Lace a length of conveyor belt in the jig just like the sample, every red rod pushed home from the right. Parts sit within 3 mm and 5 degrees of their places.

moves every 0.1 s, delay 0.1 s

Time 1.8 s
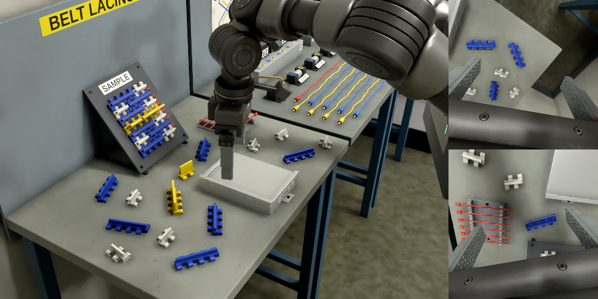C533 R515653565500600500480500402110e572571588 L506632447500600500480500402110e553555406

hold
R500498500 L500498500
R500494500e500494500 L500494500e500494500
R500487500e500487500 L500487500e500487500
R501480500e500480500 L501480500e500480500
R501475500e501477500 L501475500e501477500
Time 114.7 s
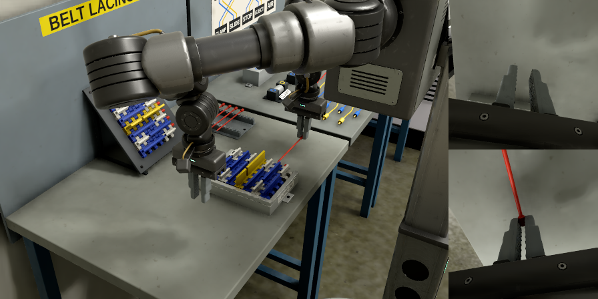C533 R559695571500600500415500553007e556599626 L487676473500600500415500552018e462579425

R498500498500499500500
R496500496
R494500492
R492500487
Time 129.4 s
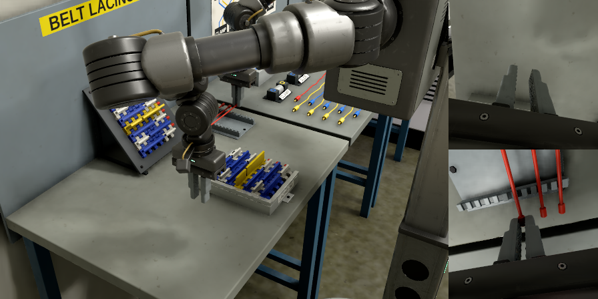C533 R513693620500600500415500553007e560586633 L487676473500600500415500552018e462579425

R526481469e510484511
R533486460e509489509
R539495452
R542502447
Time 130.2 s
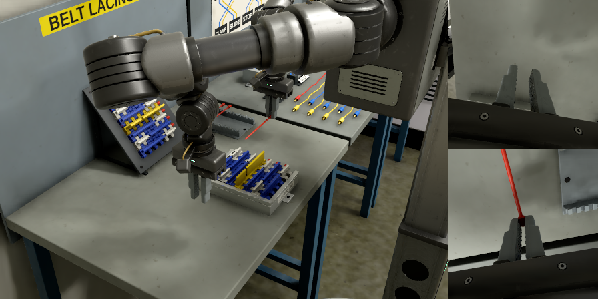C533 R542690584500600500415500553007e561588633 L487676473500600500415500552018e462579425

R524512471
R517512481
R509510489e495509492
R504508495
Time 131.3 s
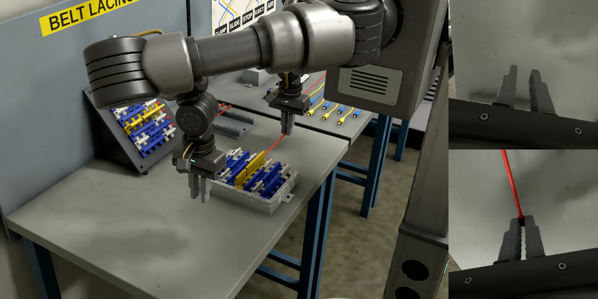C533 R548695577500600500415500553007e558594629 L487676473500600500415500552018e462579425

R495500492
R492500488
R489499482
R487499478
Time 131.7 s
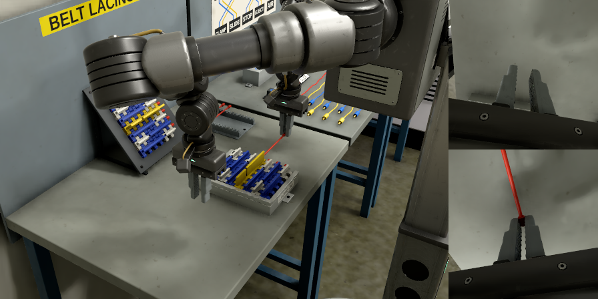C533 R546696574500600500415500553007e554595625 L487676473500600500415500552018e462579425

R483500472
R479500468
R477500464
R477499464
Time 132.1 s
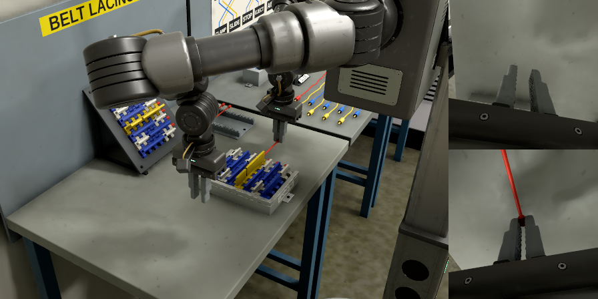C533 R539695563500600500415500553007e546597614 L487676473500600500415500552018e462579425

R478500464
R480500468
R483500473
R486499478
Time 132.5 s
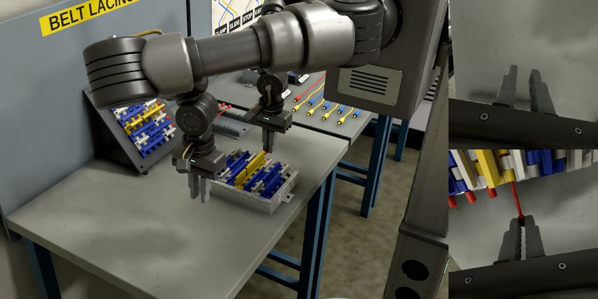C533 R531696549500600500415500553007e539598601 L487676473500600500415500552018e462579425

R490500485
R493500489
R496500493
hold
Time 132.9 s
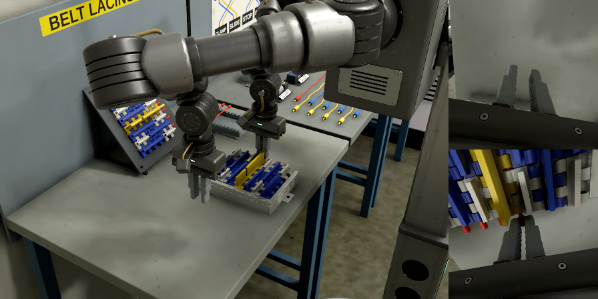C533 R527695543500600500415500553007e537598596 L487676473500600500415500552018e462579425

R499500499
hold
hold
hold
hold
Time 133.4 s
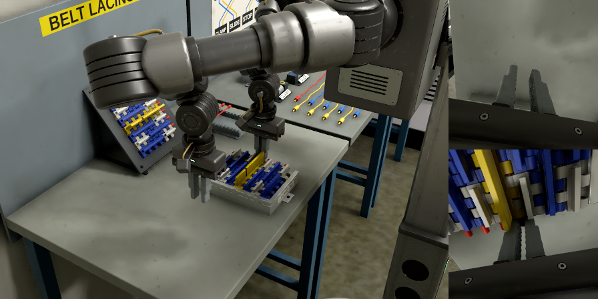C533 R527696543500600500415500553007e537598596 L487676473500600500415500552018e462579425

hold
R500500500500500500510
R500500500500500500508
hold
hold
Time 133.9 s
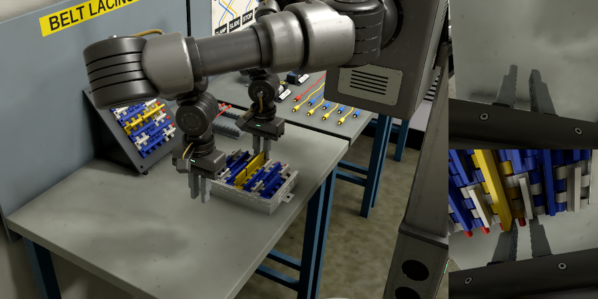C533 R527696543500600500415500553015e537598596 L487676473500600500415500552018e462579425

R501499501
R504495505
R505492511
R505490520
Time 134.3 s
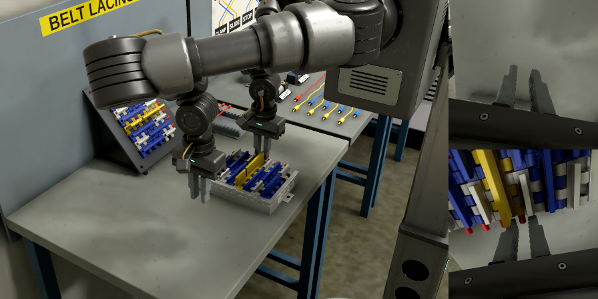C533 R528694545500600500415500552015e537597598 L487676473500600500415500552018e462579425

R503490529e508486526
R499490541e513484534
R495491551e518482540
R489494559
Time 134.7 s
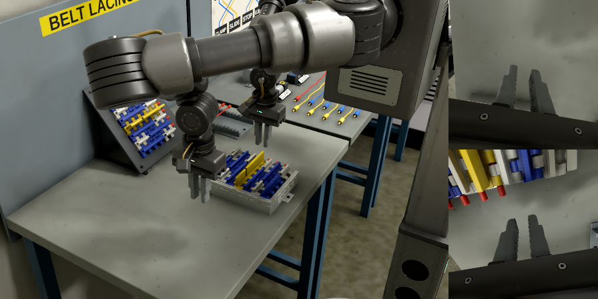C533 R527690559500600500415500553015e542591610 L487676473500600500415500552018e462579425

R484497564
R479500568
R478501570
R477502570
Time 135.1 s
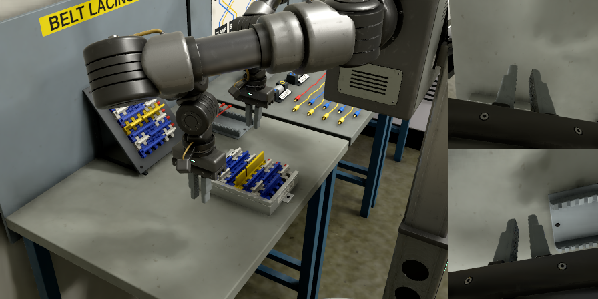C533 R520690584500600500415500553015e551587624 L487676473500600500415500552018e462579425

R477502568
R477502568
R478502564
R482502556
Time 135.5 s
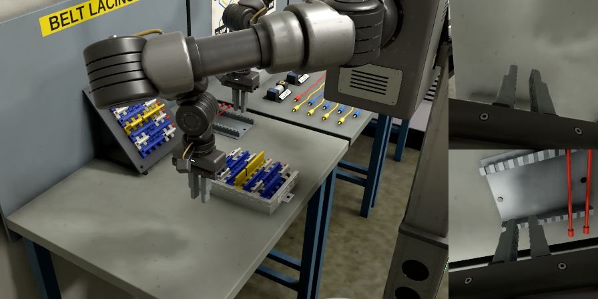C533 R511691610501600500415501553015e556585630 L487676473500600500415500552018e462579425

R485503545
R489503533
R492502522
R496501511
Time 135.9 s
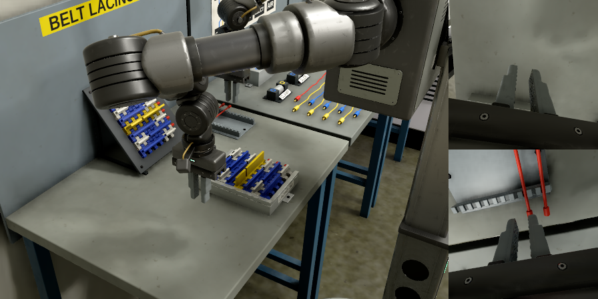C533 R506692624500600500415500552015e555586629 L487676473500600500415500552018e462579425

hold
hold
hold
R500512500
R499522500
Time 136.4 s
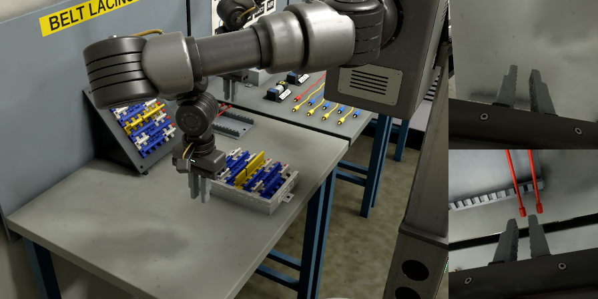C533 R506692625500600500415500553015e555586629 L487676473500600500415500552018e462579425

R500521499
R499509500500500501500
hold
hold
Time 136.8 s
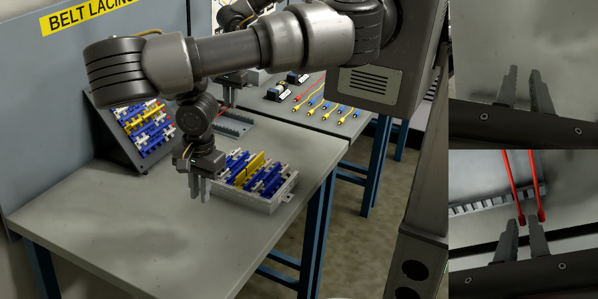C533 R505698625500600500415500553015e555591627 L487676473500600500415500552018e462579425

hold
hold
R499500500500500500485
hold
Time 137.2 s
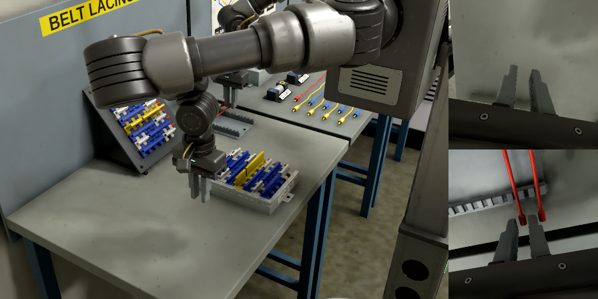C533 R506698625500600500415500553015e555591627 L487676473500600500415500552018e462579425

hold
hold
R501498499
R501492499
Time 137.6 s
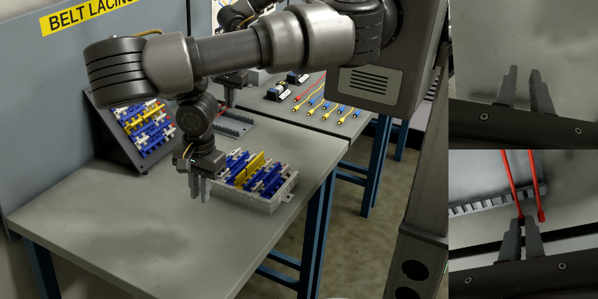C533 R506698625500600500415500553007e555591627 L487676473500600500415500552018e462579425

R503484497
R508480491
R515480483
R523481473
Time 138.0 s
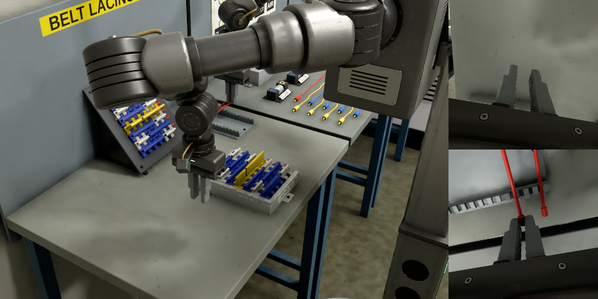C533 R508692622499600500415499553007e557585631 L487676473500600500415500552018e462579425

R529483465e511485513
R536490456
R542499450
R544504446
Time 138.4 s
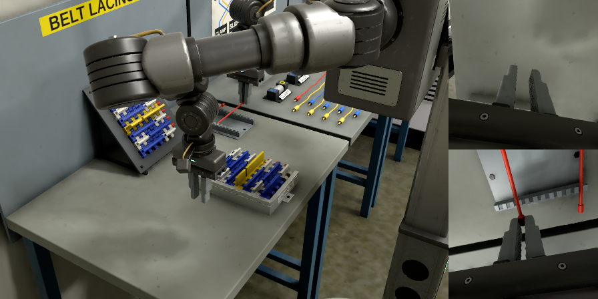C533 R521687607499600501415499553007e562582635 L487676473500600500415500552018e462579425

R544506446
R539508452
R534511458499500499500
R527512467
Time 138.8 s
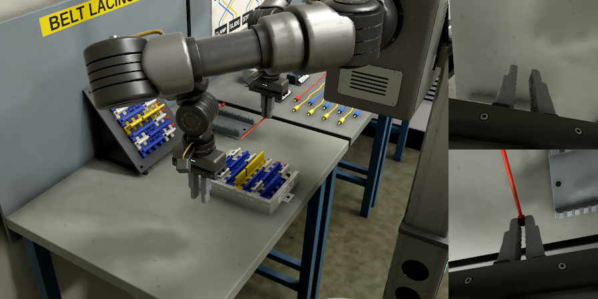C533 R537690588499600500415499553007e561588633 L487676473500600500415500552018e462579425

R521512474
R513511484
R507510492e496507494
hold
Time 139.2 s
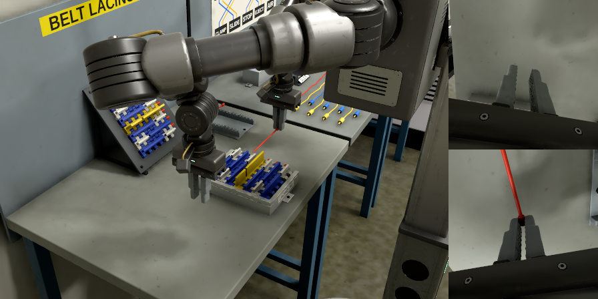C533 R543695581500600500415500553007e559593630 L487676473500600500415500552018e462579425

hold
hold
hold
R499500499
R497500497500501500500
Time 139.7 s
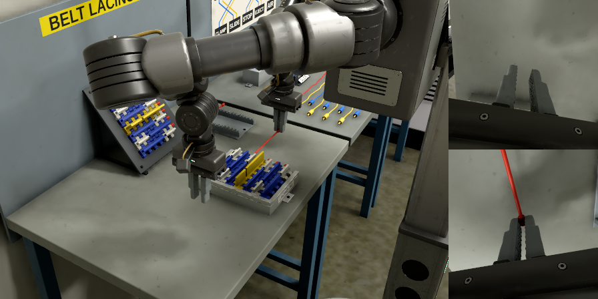C533 R543695581500600500415500553007e558593630 L487676473500600500415500552018e462579425

R495500492
R492500488
R489500482
R486500478
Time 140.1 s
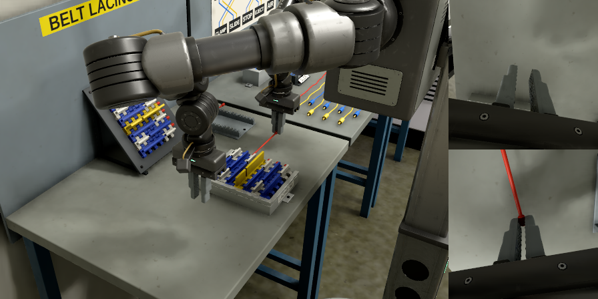C533 R540695576500600500415500553007e555594626 L487676473500600500415500552018e462579425

R483500472
R479500467
R477499464
R477499463
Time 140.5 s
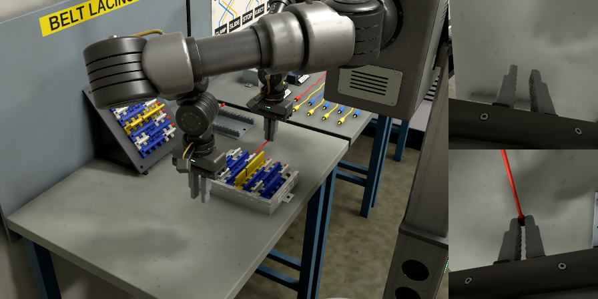C533 R532695564500600500415500553007e546595615 L487676473500600500415500552018e462579425

R478500465
R480500468
R483500473
R487500479
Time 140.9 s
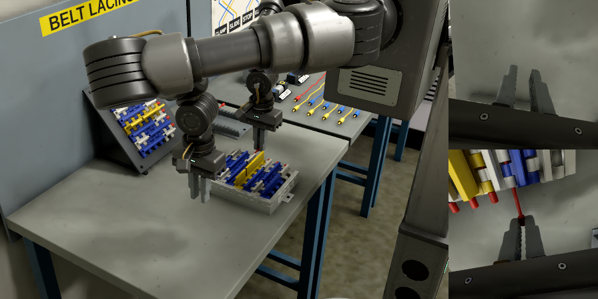C533 R525695552500600500415500553007e539597603 L487676473500600500415500552018e462579425

R490500484
R493499489
R496499493
R498500496
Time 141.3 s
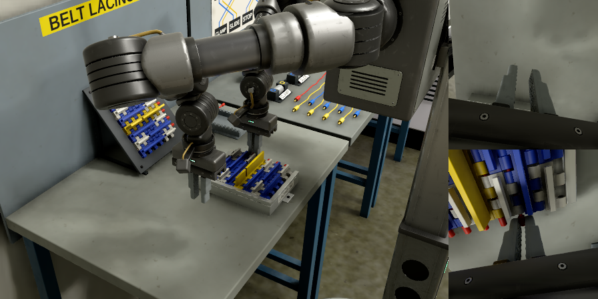C533 R522695547500600500415500553007e537597598 L487676473500600500415500552018e462579425

R499500498
hold
hold
R500500501500500500510
R500500501500500500508
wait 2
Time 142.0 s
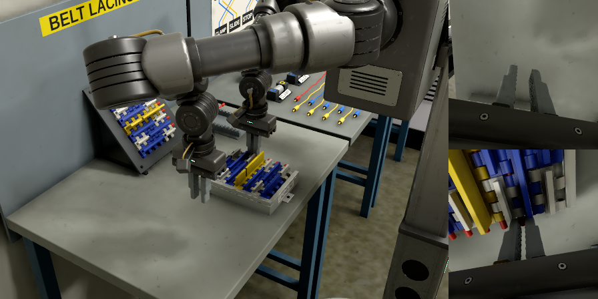C533 R521695547500600500415500553015e537597598 L487676473500600500415500552018e462579425

hold
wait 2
R502498502
R504494506
R505491514
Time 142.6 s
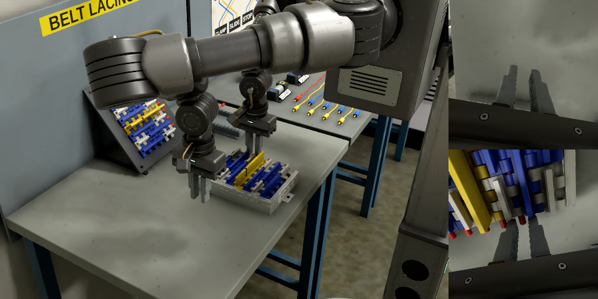C533 R522694547500600500415500553015e537596599 L487676473500600500415500552018e462579425

R504490522
R502490534
R498490544
R492492555
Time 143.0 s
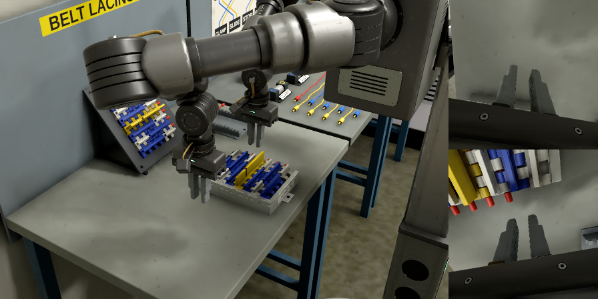C533 R522690559500600500415500553015e541592609 L487676473500600500415500552018e462579425

R487496561e520484535
R482499566
R479500568
R477501569
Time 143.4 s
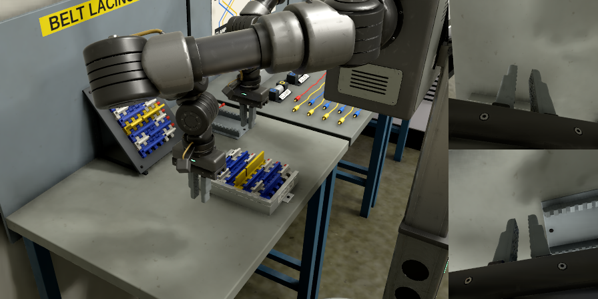C533 R516690583500600500415500553015e549587622 L487676473500600500415500552018e462579425

R477501569
R477502569
R478503567
R479503562
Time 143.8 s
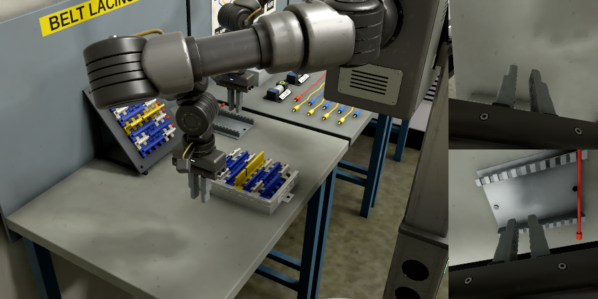C533 R506691613500600499415501553015e553585627 L487676473500600500415500552018e462579425

R482502552501499501500
R487502539
R491502529
R494502517
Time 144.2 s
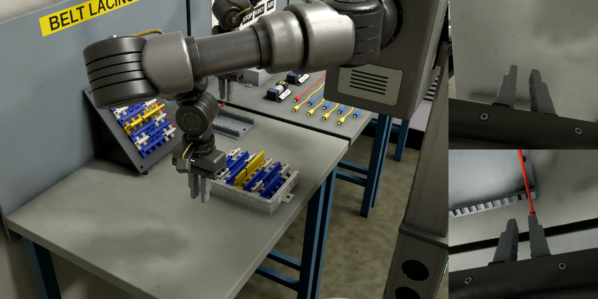C533 R501691627500600500415500553015e552586626 L487676473500600500415500552018e462579425

hold
hold
hold
R500513500
R500523500
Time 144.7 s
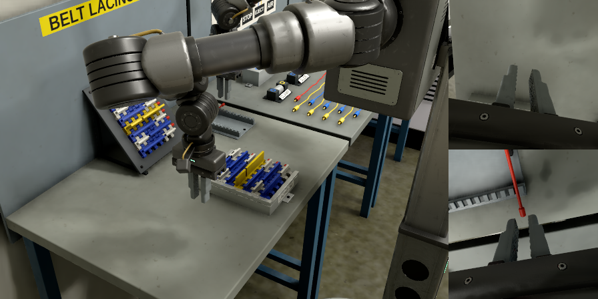C533 R500692629500600500415500553015e551588624 L487676473500600500415500552018e462579425

R501522499
R499509500500500500500
hold
hold
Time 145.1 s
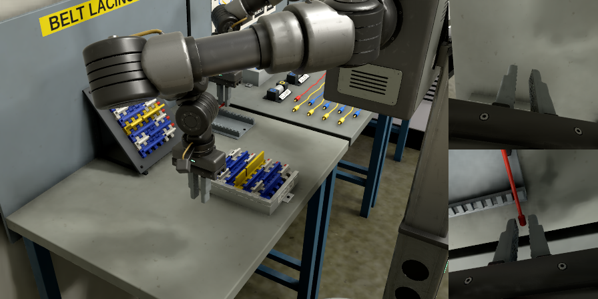C533 R500698629500600500415500553015e550592622 L487676473500600500415500552018e462579425

hold
hold
R500500500500500500485
hold
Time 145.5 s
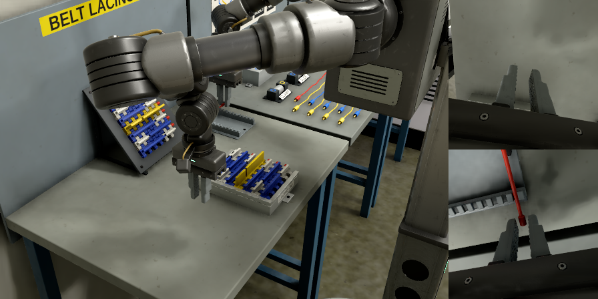C533 R500698629500600500415500553015e550592622 L487676473500600500415500552018e462579425

hold
hold
hold
hold
R501499500
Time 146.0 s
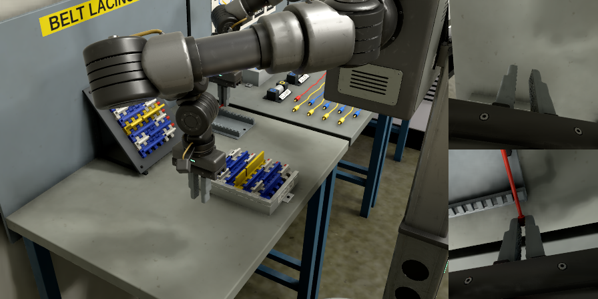C533 R500698628500600500415500552007e550592622 L487676473500600500415500552018e462579425

R501492499
R503484497
R507480491
R514480483
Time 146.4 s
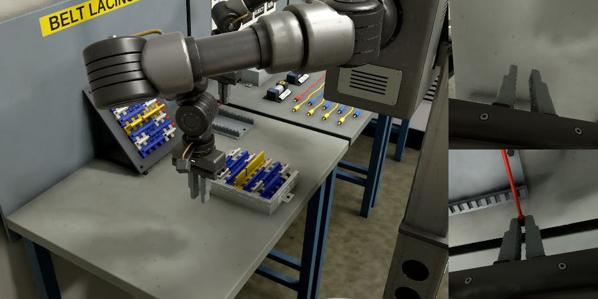C533 R501694627500600500415500553007e552588625 L487676473500600500415500552018e462579425

R522481473
R529483465
R536490456
R541499450
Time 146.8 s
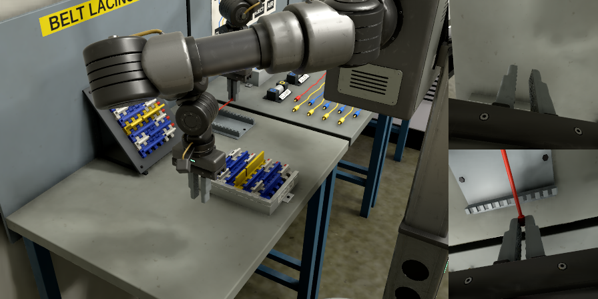C533 R512687615500600501415499553007e558582632 L487676473500600500415500552018e462579425

R543504447e505504504
R543506447
R539508452
R535511457
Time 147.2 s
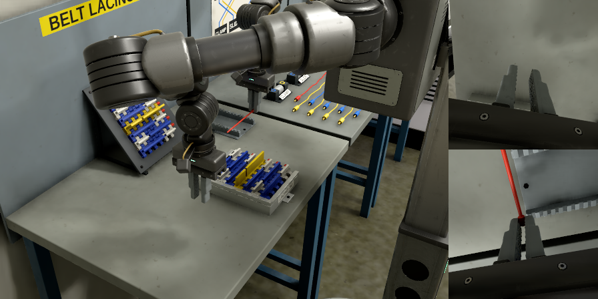C533 R528689595500600500415499553007e560585633 L487676473500600500415500552018e462579425

R527512466
R521511474
R513510485
R508509492
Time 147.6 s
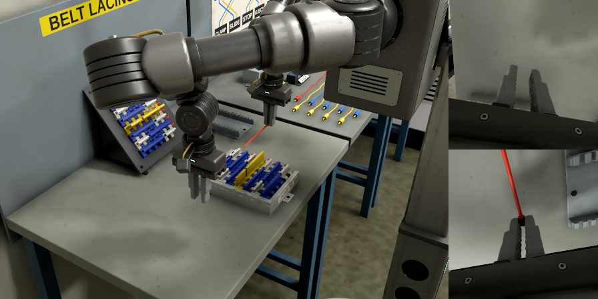C533 R537694584500600500415500553007e558591631 L487676473500600500415500552018e462579425

R503506498
R501503499
R500501500
hold
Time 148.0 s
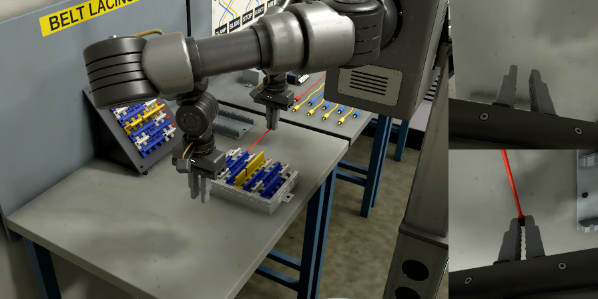C533 R537695584500600500415500553007e558592630 L487676473500600500415500552018e462579425

hold
R499500499
R498500497
R495500492
R492500488
R489499482
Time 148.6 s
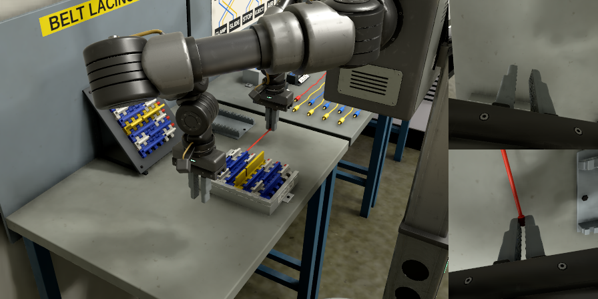C533 R536695582500600500415500553007e556592628 L487676473500600500415500552018e462579425

R486499478
R482500472
R479500467
R477500464
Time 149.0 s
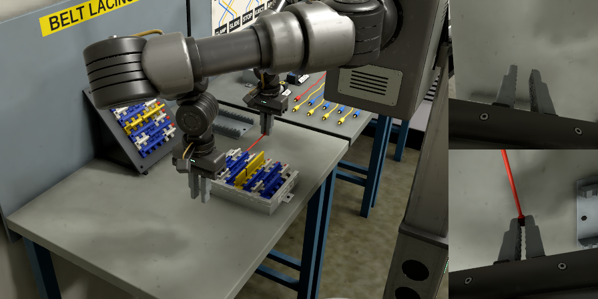C533 R530695573500600500415500553007e549594619 L487676473500600500415500552018e462579425

R477499463
R478500465
R480500468
R483500473
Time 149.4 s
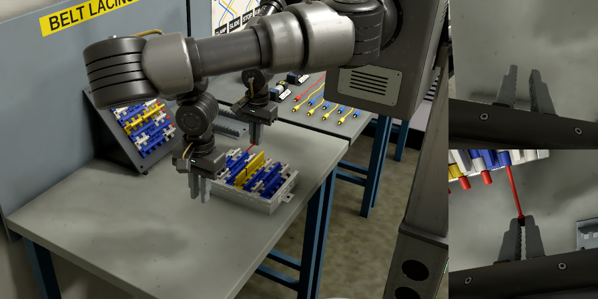C533 R522695559500600500415500553007e541596606 L487676473500600500415500552018e462579425

R486499478
R490500484
R493500489
R496500494
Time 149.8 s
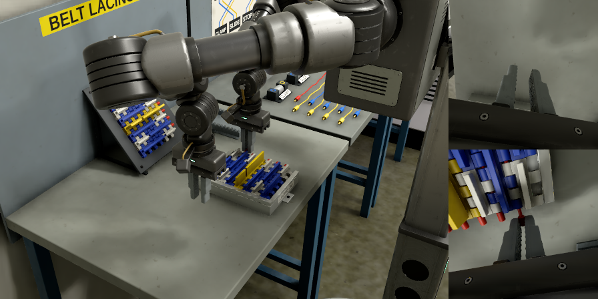C533 R517695551500600500415500553007e537596599 L487676473500600500415500552018e462579425

R498499497
R499500499
hold
hold
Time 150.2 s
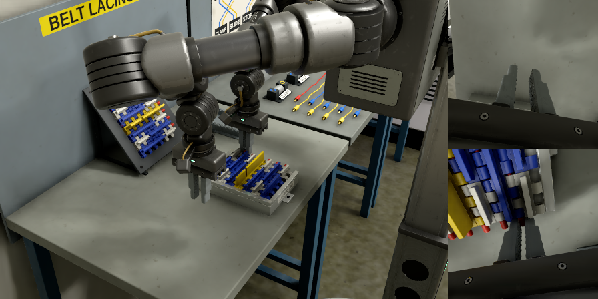C533 R516695550500600500415500553007e537596598 L487676473500600500415500552018e462579425

hold
R500500500500500500510
R500500500500500500509
hold
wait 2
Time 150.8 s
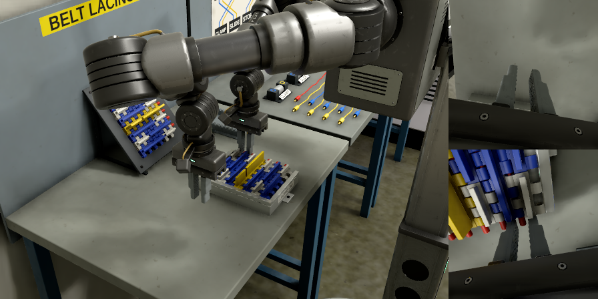C533 R516695550500600500415500552016e537596598 L487676473500600500415500552018e462579425

hold
R502497503
R505492507e501491508
R509486514
R513481520
